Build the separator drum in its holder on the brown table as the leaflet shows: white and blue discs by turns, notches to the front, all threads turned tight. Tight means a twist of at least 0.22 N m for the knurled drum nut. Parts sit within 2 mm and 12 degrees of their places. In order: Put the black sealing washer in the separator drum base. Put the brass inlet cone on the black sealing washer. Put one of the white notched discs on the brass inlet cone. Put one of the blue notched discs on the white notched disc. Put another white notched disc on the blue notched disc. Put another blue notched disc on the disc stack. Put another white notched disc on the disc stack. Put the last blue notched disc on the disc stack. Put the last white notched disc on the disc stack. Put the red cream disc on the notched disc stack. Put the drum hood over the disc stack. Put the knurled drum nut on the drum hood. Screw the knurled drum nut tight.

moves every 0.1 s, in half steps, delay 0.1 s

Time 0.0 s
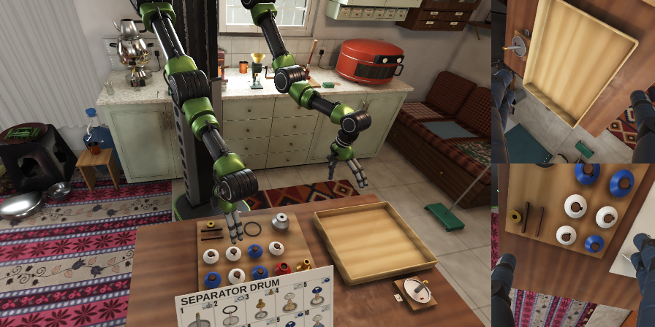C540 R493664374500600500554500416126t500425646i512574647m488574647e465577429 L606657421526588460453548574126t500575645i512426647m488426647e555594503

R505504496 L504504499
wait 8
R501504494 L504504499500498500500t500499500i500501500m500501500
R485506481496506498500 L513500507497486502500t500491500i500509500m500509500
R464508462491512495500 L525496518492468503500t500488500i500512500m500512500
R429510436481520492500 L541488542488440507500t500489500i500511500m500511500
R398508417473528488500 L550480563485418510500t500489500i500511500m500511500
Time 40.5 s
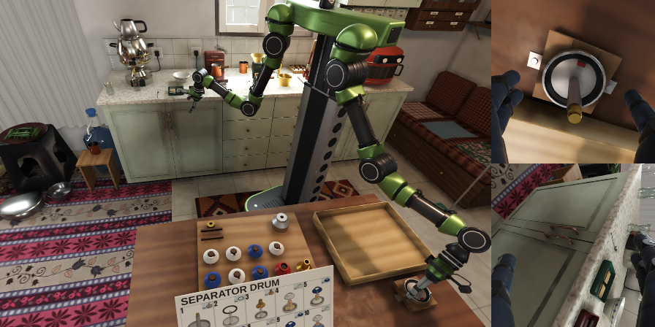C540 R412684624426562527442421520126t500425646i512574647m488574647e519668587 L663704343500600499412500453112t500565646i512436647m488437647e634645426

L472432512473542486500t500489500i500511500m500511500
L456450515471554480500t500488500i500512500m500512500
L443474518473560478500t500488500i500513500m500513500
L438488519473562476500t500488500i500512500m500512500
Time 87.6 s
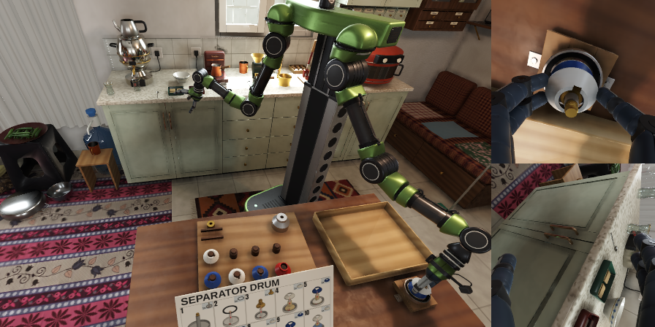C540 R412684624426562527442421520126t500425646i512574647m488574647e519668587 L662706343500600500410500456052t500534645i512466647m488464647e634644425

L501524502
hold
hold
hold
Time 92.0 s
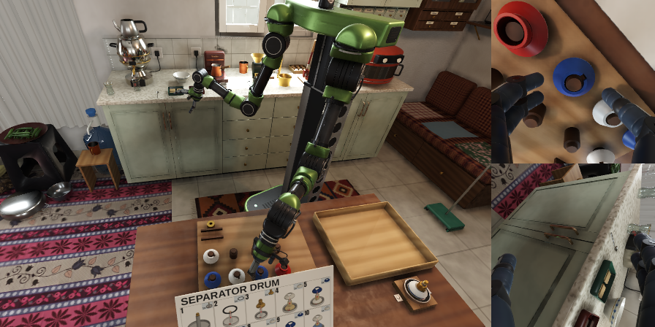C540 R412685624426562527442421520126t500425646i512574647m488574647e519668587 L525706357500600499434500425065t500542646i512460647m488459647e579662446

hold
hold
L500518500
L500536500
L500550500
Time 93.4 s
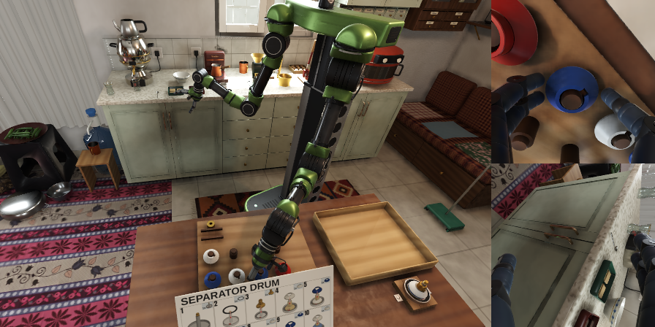C540 R412684624426562527442421520126t500425646i512574647m488574647e519668587 L525714357500600500435500424059t500539646i512462647m488462647e579662445

Lt500495500i500505500m500505500
hold
Lt500501500i500500501m500505500
Lt500498500i500501500m500501500
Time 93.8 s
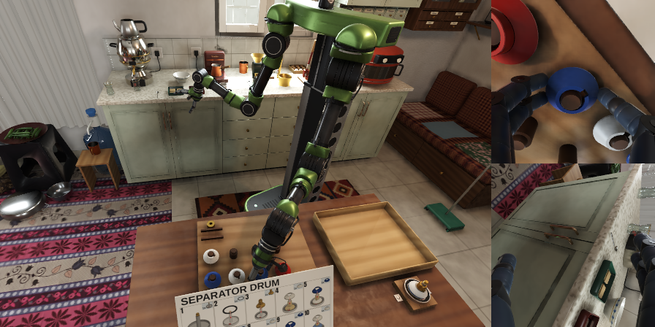C540 R412685624426562527442421520126t500425646i512574647m488574647e519668587 L525714356500600500436500423055t500537646i512465647m488466647e579662445

L501498502t500494499i500504499m500503499
L501478502t500489498i500507498m500505499
L501452502m500506499
L508416501t500490498i500507499m500507499
L525394503500498500500i500508499
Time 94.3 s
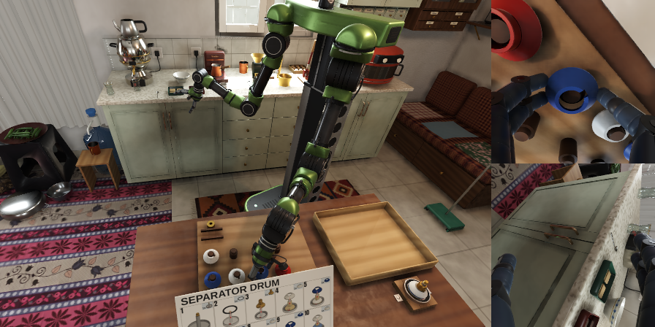C540 R412685624426562527442421520126t500425646i512574647m488574647e519668587 L525710357500600500436500423052t500534645i512465646m488465647e579662445

L563396506500496500500
L604416509500494500500
L640448511502494499500
L656474513502494499500
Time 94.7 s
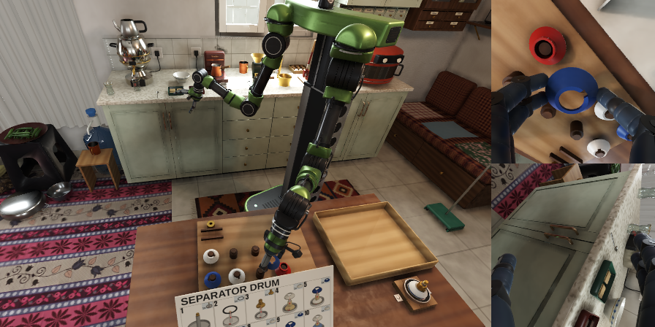C540 R412685624426562527442421520126t500425646i512574647m488574647e519668587 L536694357499600499438499422052t500534645i512465646m488465647e582662446

L662492511502492499500
L666500509502492499500
L665502504502492499500
L665504501502492499500
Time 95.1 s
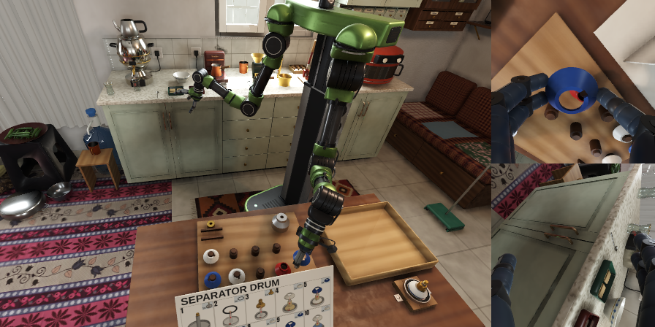C540 R412684624426562527442421520126t500425646i512574647m488574647e519668587 L562691359500600500441500419052t500534645i512465646m488465647e592666452

L664502497500492500500
L666502493500492500500
L664502487499492498500
L664504481500490497500
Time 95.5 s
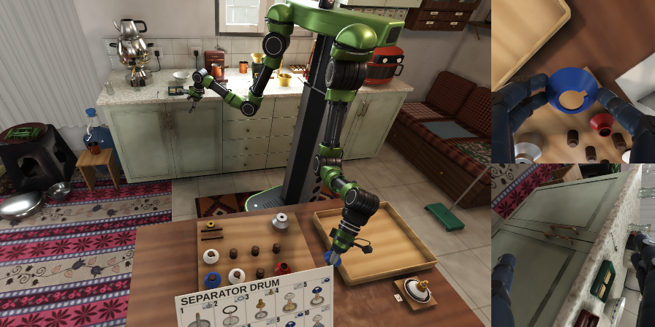C540 R412684624426562527442421520126t500425646i512574647m488574647e519668587 L589691359499600500445499417052t500534645i512465646m488465647e599667454

L663502477500490497500
L662502473502492499500
L663502470500492500500
L661502464500492500500
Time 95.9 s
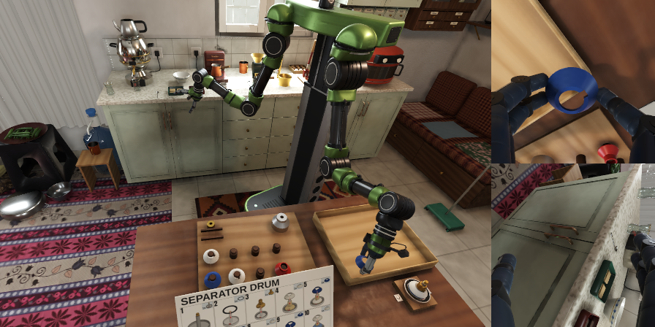C540 R412684624426562527442421520126t500425646i512574647m488574647e519668587 L616692355500600500449500414052t500534645i512465646m488465647e606666450

L659502462499492498500
L657500459499492498500
L650500460499494498500
L640500460499494498500
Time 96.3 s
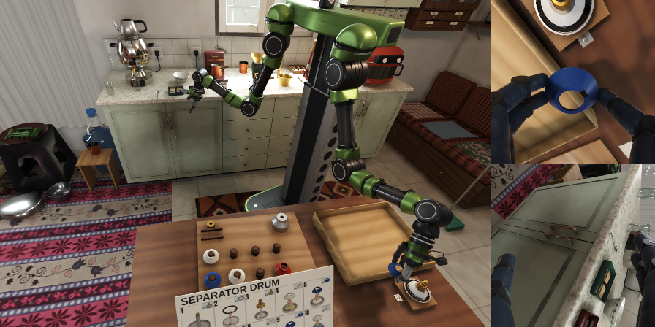C540 R412684624426562527442421520126t500425646i512574647m488574647e519668587 L642692349499600500453500412052t500534645i512465646m488465647e617661442

L615500467
L588500476
L551500487
hold
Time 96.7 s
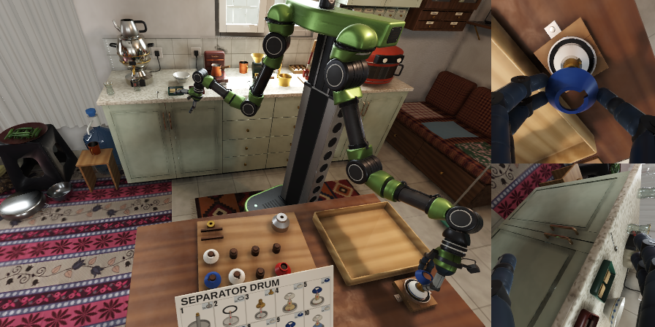C540 R412684624426562527442421520126t500425646i512574647m488574647e519668587 L661692343500600500455500411052t500534645i512465646m488465647e627654434

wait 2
L501500502
hold
L503514500
L503536500500498500500
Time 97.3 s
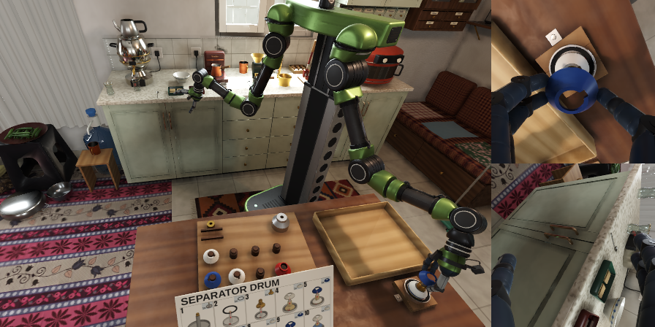C540 R412684624426562527442421520126t500425646i512574647m488574647e519668587 L662692343500600500455500411052t500534645i512465646m488465647e628652433

L503556500
L501566502
L501562502
L501552502
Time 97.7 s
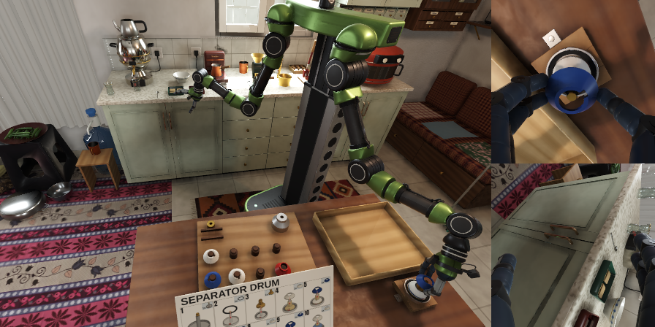C540 R412684624426562527442421520126t500425646i512574647m488574647e519668587 L663700343500600500456500410052t500534645i512465646m488465647e628653433

L501542502
L501538502
L501530502
hold
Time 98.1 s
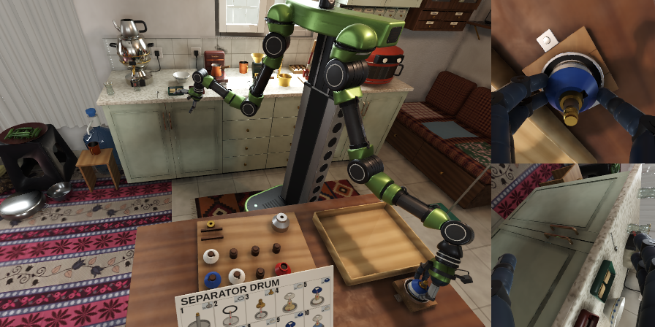C540 R412684624426562527442421520126t500425646i512574647m488574647e519668587 L663708343500600500456500410052t500534645i512465646m488465647e628653433

hold
hold
hold
hold
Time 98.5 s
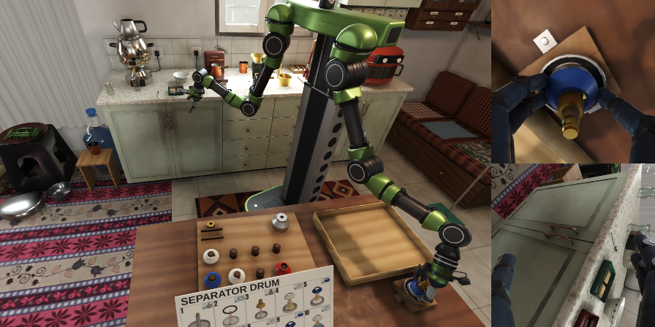C540 R412684624426562527442421520126t500425646i512574647m488574647e519668587 L663709343500600500456500410052t500534645i512465646m488465647e628653433

hold
L500502503
hold
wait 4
L501498502t500493499i500506500
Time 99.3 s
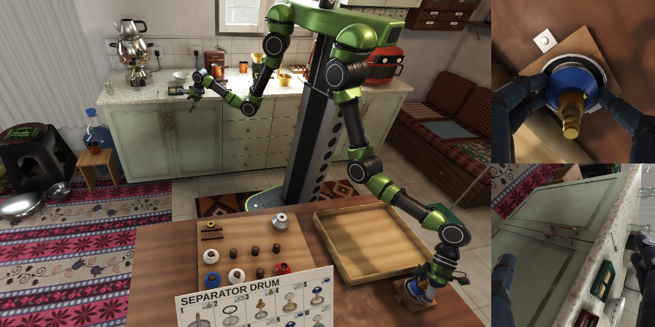C540 R412684624426562527442421520126t500425646i512574647m488574647e519668587 L663709343500600500456500410052t500534645i512465646m488465647e628653434

Lt500497500i500503500m500503500
L501496502t500501500i500499500m500499500
L501492502t500502500i500498500m500498500
L501472502t500503500i500497500m500497500
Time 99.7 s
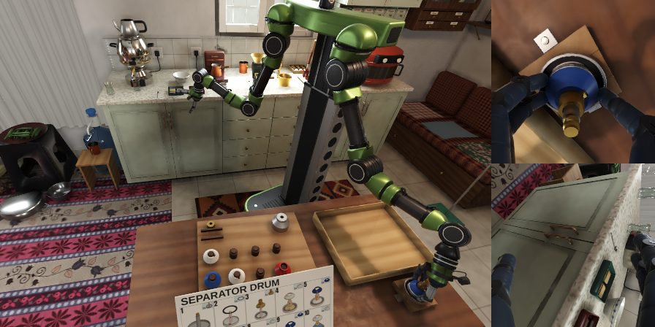C540 R412684624426562527442421520126t500425646i512574647m488574647e519668587 L663708343500600500456500410055t500536645i512464647m488464647e628653434

L498446504t500504500i500496500m500496500
L483416511500502500500t500505500i500496500m500496500
L459400520
L417418538501506502500i500499500
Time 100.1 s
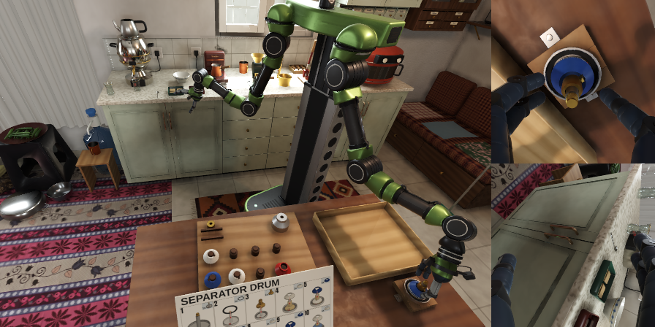C540 R412684624426562527442421520126t500425646i512574647m488574647e519668587 L660697344500600500455500411063t500540645i512460647m488460647e627654435

L379450553501508502500
L349484564501510502500
L339498567501510502500
L335504565501510502500
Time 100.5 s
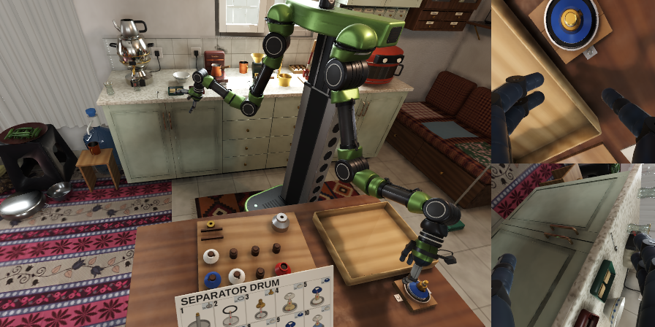C540 R412684624426562527442421520126t500425646i512574647m488574647e519668587 L642691351500600500451500413064t500541645i512460647m488460647e619660441

L334506561501512502500
L333506554501512502500
L331506548501512502500
L330506541501512502500
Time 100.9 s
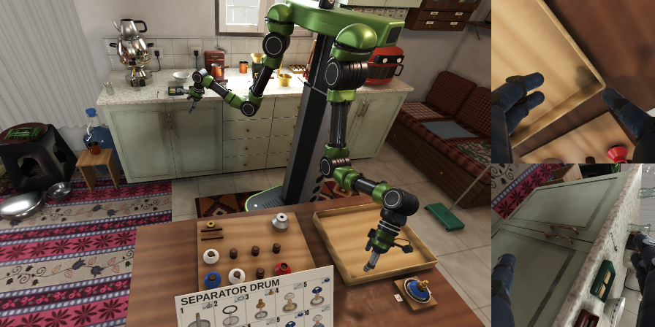C540 R412684624426562527442421520126t500425646i512574647m488574647e519668587 L611691361500600500445500416064t500541645i512460647m488460647e605667455

L330506534501512502500
L328506525500512503500
L328506515500512503500
L326506506498512501500
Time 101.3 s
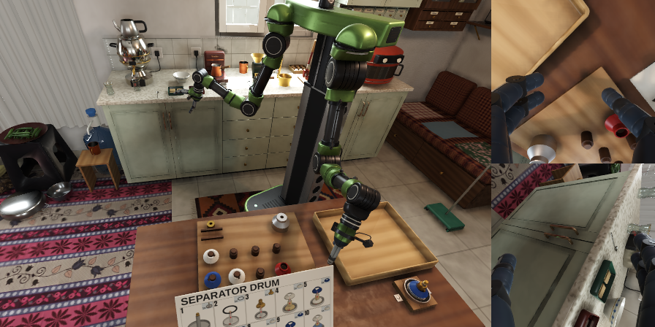C540 R412685624426562527442421520126t500425646i512574647m488574647e519668587 L582692366500600500440500420064t500541645i512460647m488460647e598669460

L327504498500512500500
L327504492500512500500
L328504484500512503500
L329504478500512503500
